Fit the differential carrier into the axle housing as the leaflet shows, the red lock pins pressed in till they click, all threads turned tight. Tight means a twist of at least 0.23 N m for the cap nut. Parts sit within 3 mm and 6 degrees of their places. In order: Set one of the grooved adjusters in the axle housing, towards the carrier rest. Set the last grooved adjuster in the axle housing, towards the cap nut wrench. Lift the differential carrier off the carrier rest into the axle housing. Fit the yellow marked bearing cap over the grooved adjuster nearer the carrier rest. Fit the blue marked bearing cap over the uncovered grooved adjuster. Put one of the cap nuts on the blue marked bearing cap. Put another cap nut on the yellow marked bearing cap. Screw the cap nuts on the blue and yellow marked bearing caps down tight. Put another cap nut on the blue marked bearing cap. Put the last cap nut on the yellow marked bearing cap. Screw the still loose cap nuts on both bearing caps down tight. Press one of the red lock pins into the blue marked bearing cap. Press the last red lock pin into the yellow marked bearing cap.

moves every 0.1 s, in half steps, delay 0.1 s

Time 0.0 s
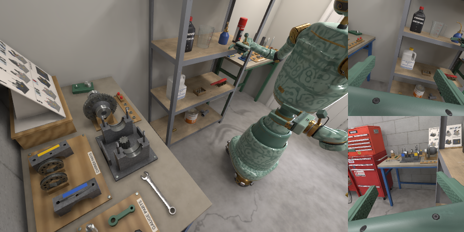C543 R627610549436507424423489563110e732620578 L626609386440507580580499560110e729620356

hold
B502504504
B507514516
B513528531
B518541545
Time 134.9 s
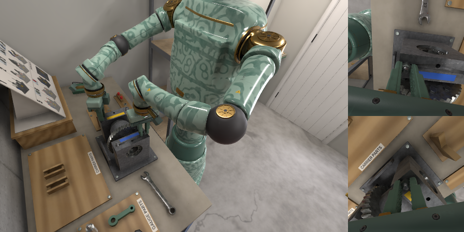C543 R433635375500600500511500599016e440581448 L481634358500600500404501471016e534567310

R500500502502620498500 L502500498500620502500
R501500504502622498500 L502500498500620502500
R501500504500622500500 L502500498500620502500
R502500502500620500500 L502500498500620500500
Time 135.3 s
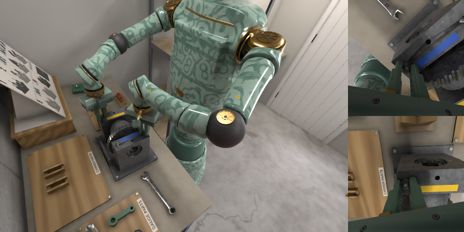C543 R433635375500600500577500564016e439580448 L481634358500600500411500545016e535570311

R502500502500620498500 L502500498500622500500
R502500502500622498500 L500500498500622502500
R502500502500622498500 L500500498502620500500
R502500502500620498500e498496500 L500500498502620500500
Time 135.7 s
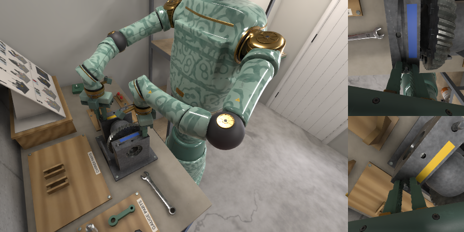C543 R433635375500600500598500482016e438577448 L481634358500600499478501598016e536572311

R502500502500620498500 L500500500502620502500
R504500503500618498500 L502500500500618502500
R500498500500462500500 L502500500500462500500
L500500502500416498500
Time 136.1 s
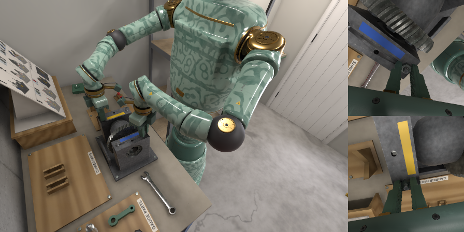C543 R433635376500600500550500414018e437576448 L481634357500600499559501580018e537575312

hold
hold
hold
R500500500500510500500 L500498500500510500500
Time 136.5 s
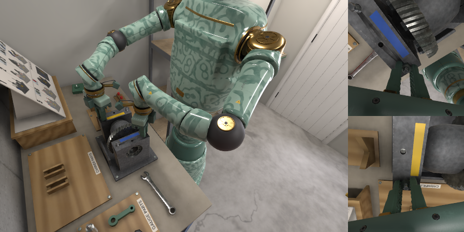C543 R433635376500600500579500439016e438577448 L481634358500600500525500597016e536574312

R500500500500518500500 L500498500500518500500
R500500500500514500500 L500498500500514500500
hold
hold
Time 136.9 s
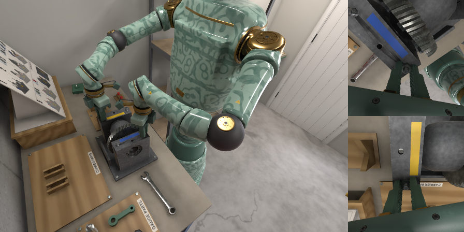C543 R433635376500600500575500434016e438577448 L481634358501600500531500595016e536574312

R500498500500504500511 L500498500500504500511
hold
hold
L502500502
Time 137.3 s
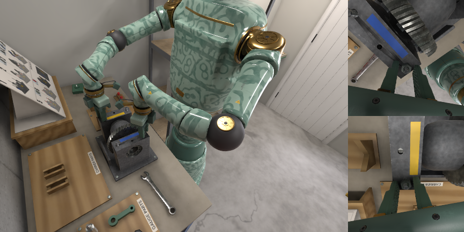C543 R433635375500600500575500433027e437577448 L480634357501600500532500595027e536574312

R502494502 L502494500
R503464513 L506464493
R507436528 L510432480
R511442557 L518428463
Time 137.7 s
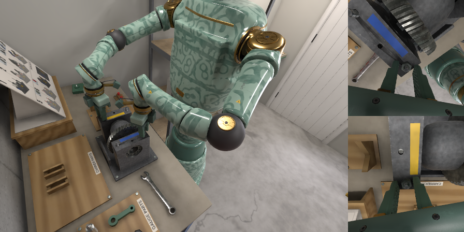C543 R433632376500600500574500433027e436575449 L481631357501600500533500594027e537572311

R514466582500494500500 L524444450500498500500
R513488588500458500500 L524466452500480500500
R514500580500418500500 L518482461500458500500
R514506574502396500500 L515490468500434498500
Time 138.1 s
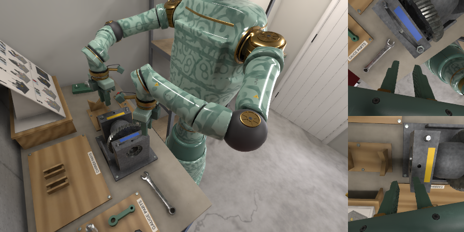C543 R436624393499600499586500448027e431572467 L486619347500600500524500597027e545563304

R512508574502388500500 L514494472500414498500
R512510574502388500500e510524569 L513494474500406500500
R514514574502388500500e516526571 L513494476500404500500
R514518570502388500500e519522569 L511492476498404498500
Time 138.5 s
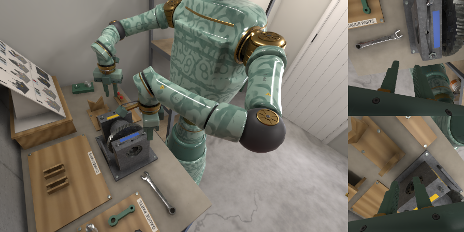C543 R438625406500600499599501516027e432575479 L488618342500600500471500596027e549559302

R513524568500388500500e521520566 L511492476498404498500
R512534564500388500500 L511494474500404500500
R511542557502388500500 L513494474500404500500
R512550551502388502500 L513494474500404500500
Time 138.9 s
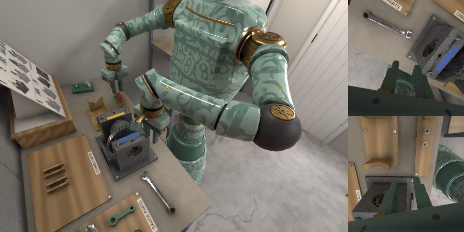C543 R441632422501600499548501588027e438581496 L491617336500600500412500547027e554554299

R511556545500388502500 L511492476500404498500
R510560539500388500500 L511494476500404498500
R508562532500388500500 L511492474498406500500
R507566528500388500500 L513494474498406500500
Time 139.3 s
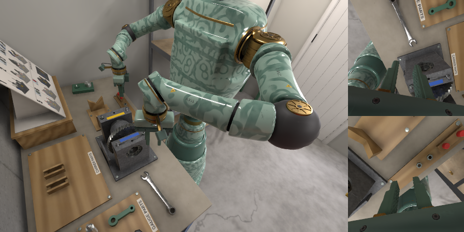C543 R443644430501600500470500595027e444585504 L493615330500600500402500480027e558550298

R509568526500386502500 L513494474500404498500
R509568524500386502500 L511494474500404498500
R507566524500390502500e522520513 L511492474500404500500
R506558522500400500500e518516510 L511492476500404500500
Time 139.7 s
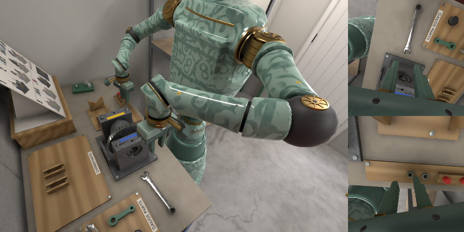C543 R444658436501600500410500544027e448589507 L495614325500600500437500422027e562546297

R506548520500416500500 L513494476500404500500
R504528511500450500500 L513494476500404498500
R503510505500480500500 L513494474500404498500
L511492474500404500500
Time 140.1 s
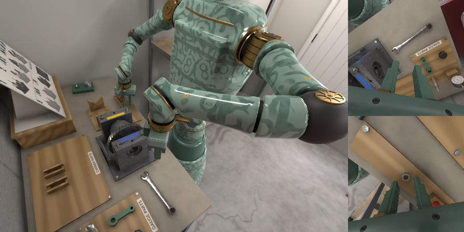C543 R445667439501600501400501497027e450591508 L498613320500600500494500400027e565544297

L511492474500404500500
L513494476500404500500
L513494476500406500500
L511492476500406498500
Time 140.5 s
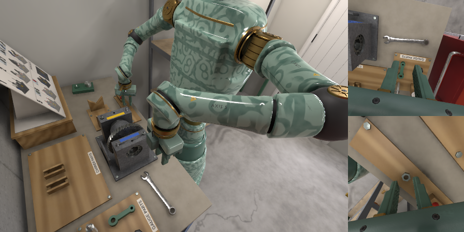C543 R445667439501600501400501495027e450591508 L501612314500600500566500425027e570540297

L511492476500410498500
L507496485500442500500
L503498495500478500500
hold
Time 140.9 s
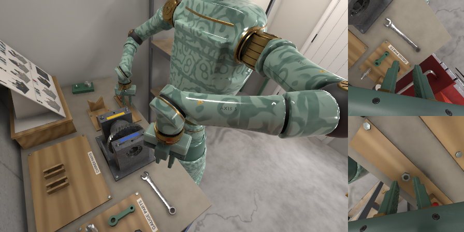C543 R445667439501600501400501495027e450591508 L502611310500600500595500467027e572539297

hold
R500518500500496502500
R500538500498494502500 L502500500
R500544500
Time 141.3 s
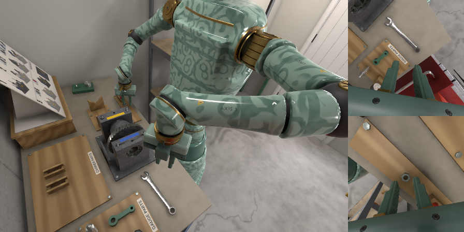C543 R445669439500600500400500493027e451592507 L502611310500600500595500468027e571539297

R500536502
R502520500500498500500
R502506500
R500502500
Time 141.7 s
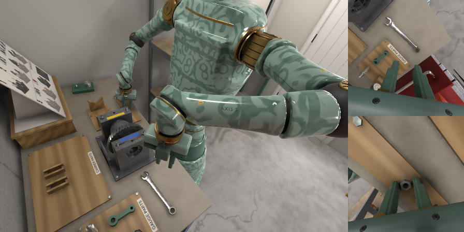C543 R445675439500600500400500492027e452594506 L502611310500600500595500467027e572539297

hold
R500502500500500502473
hold
hold
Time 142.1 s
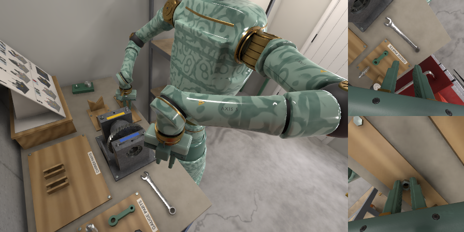C543 R445675439500600500400500492016e452594506 L502611310500600500595500467027e572539297

hold
R500496500
R501462496500502500500
R503420486500506500500
R511390467500508500500
R516380450500512498500
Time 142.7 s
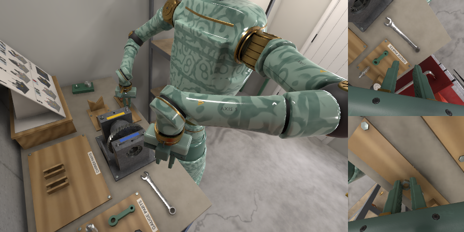C543 R446665437499600500400499494016e449590507 L502611310500600500595500467027e572539297

R521378435500512498500
R523382427500512498500
R524384421500512500500
R523390415500514500500
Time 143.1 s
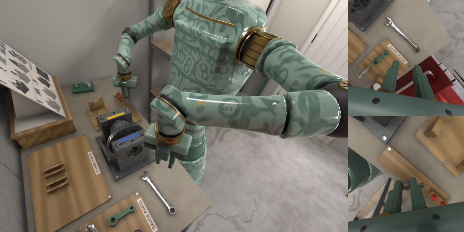C543 R450640423500600499400500503016e440585493 L502611310500600500595500467027e572539297

R522404402500514498500
R519426387500512498500
R513454374500512500500
R509478365500514500500e511492364
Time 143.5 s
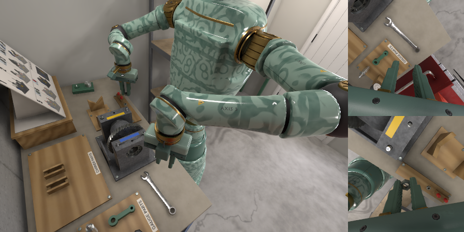C543 R454622402500600500401500513016e433577467 L502611310500600500595500467027e571539297

R508494361498514500500
R508498361498512500500
R506500360498512502500
R505502362498512502500
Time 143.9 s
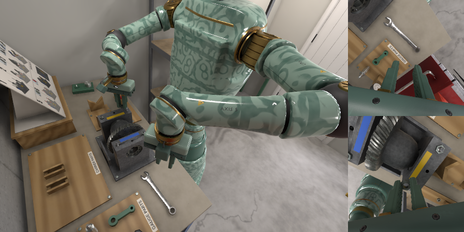C543 R455620373500600502402500522016e441575439 L502611310500600500595500467027e571539297

R507514373496512501500
R510524390496510501500
R510530418498508502500
R507530444498506502500
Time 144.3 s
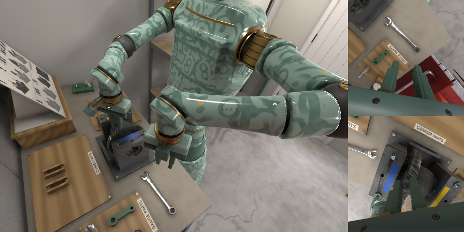C543 R457623350501600501404500529016e453574422 L502611310500600500595500467027e572539297

R504520472
hold
R498504502
hold
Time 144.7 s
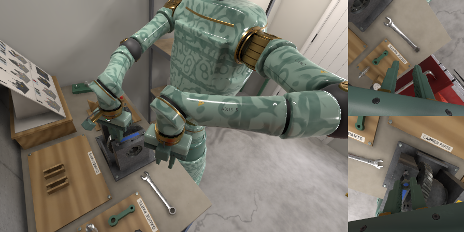C543 R458626342500600500405500532016e460573415 L502611310500600500595500467027e572539297

hold
R498504498
R497506495
R497508495
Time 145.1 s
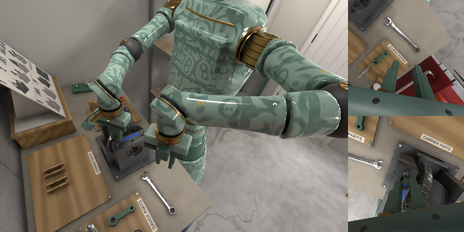C543 R458627342500600500405500532016e461572414 L502611310500600500595500467027e572539297

R497508495
R499510496
R500510498
R500508500
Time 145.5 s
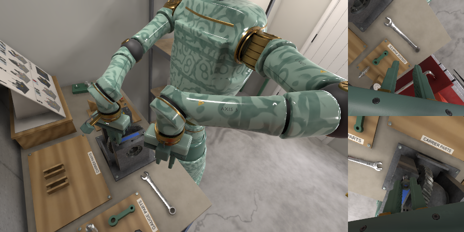C543 R457629341500600500405500532016e463573413 L502611310500600500595500467027e572539297

R500508502
R500506502
R500504502
R500504500
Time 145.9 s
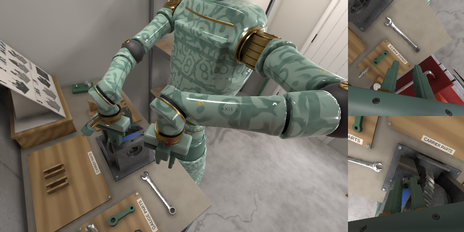C543 R457631341500600500405500532016e463573413 L502611310500600500595500467027e572539297

R500506500500502500500
R500508502
R500508502
R500510502
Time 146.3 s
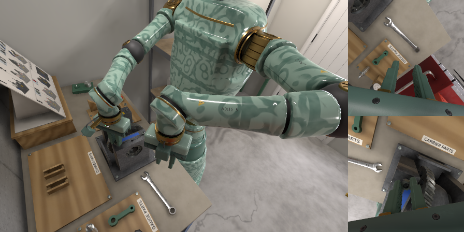C543 R457632341500600500405500533016e463574413 L502611310500600500595500467027e572539297

R500510502
R500508502
hold
hold
